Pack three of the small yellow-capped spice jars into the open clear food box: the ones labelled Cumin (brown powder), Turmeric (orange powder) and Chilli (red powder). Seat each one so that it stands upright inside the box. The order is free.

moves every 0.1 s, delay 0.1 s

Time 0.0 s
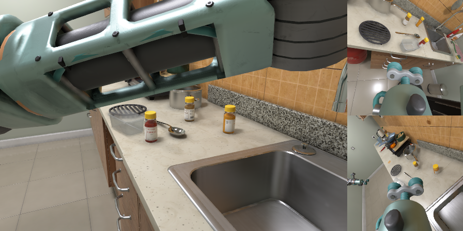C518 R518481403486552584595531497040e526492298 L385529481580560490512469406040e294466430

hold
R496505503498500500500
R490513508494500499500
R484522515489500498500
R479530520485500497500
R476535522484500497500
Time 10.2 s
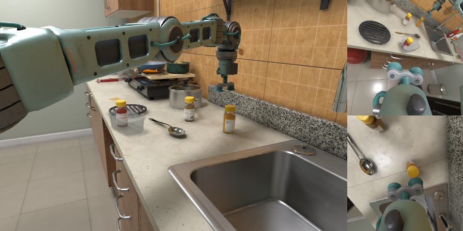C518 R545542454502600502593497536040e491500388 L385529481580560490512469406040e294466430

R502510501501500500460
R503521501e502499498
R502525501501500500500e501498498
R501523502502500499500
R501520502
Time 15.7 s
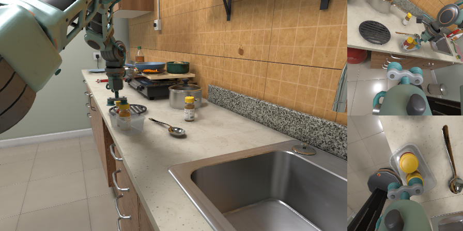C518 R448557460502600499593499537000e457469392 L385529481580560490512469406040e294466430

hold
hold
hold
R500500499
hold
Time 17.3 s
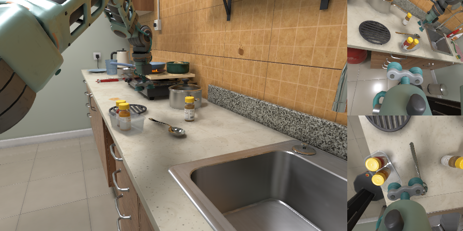C518 R475543469505599509586491550040e463468390 L385529481580560490512469406040e294466430

R553501519506492496500
R550502519506492497500
R547502517506493497500
R538501514505494497500
R527500510503496498500
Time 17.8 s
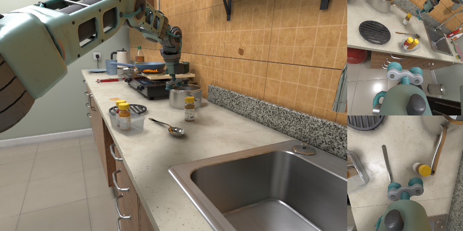C518 R503543479509598520577480561040e471482394 L385529481580560490512469406040e294466430

R514500505502498499500
hold
R500500500
hold
R500501501500500500460
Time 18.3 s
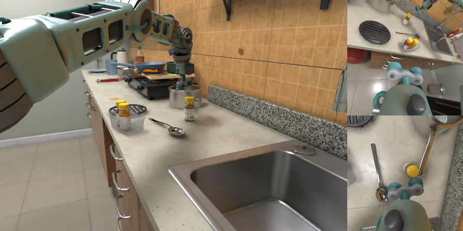C518 R510544482510597523574477564040e473488395 L385529481580560490512469406040e294466430

R501509504501500499500
R502519508
R503523509502500499500
R503522508
R503519506
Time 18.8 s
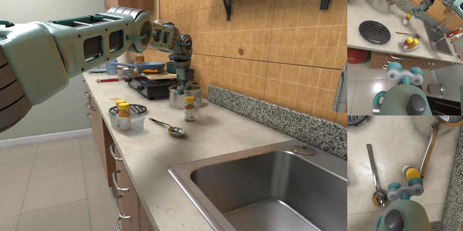C518 R511550485511596525573475563000e473496397 L385529481580560490512469406040e294466430

R502516505501500500500
R501512504
R501509502
hold
R500501500
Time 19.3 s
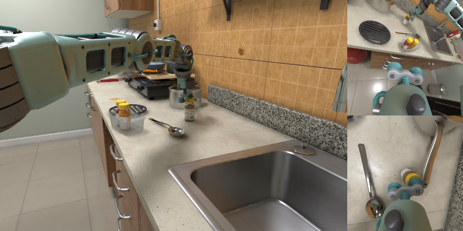C518 R512558487511596526573474563000e473507399 L385529481580560490512469406040e294466430

hold
hold
R501502501
R501503500
R499502497498500500500
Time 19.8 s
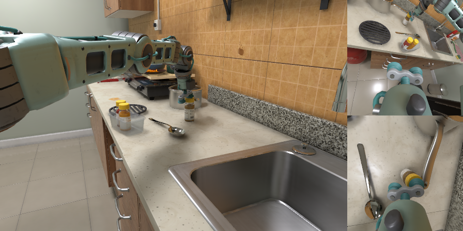C518 R512559487511596526573474563000e473508399 L385529481580560490512469406040e294466430

R498500494497500501500
R497500494496500502500
R497500493496500502500
R497501493496500501500
R498500493496500501500
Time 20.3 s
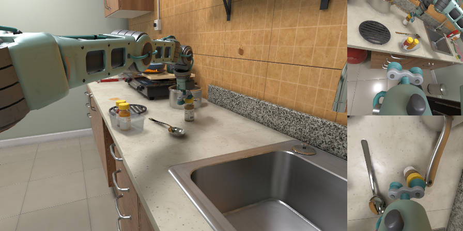C518 R511559484509597521574480564000e473507399 L385529481580560490512469406040e294466430

R497501493496500502500
R497501494497500502500
R499500496498500501500
hold
hold
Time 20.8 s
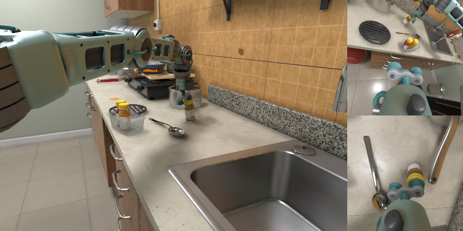C518 R510559482509598517574482565000e472505399 L385529481580560490512469406040e294466430

hold
R498500497
R498498497
R498487496
R497475495497500503500
